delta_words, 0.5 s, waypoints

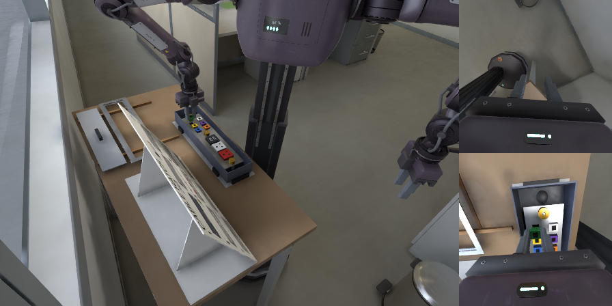R -124 747 1017, 0 100 1, 83 -1 56, 21. L 497 565 494, 0 100 0, -17 0 -99, 38. Base. Camera 830, 4 69 73, 100 -6 0

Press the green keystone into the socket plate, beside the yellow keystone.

R right 1 down 10 away 1 close 21 L right 0 B500500500
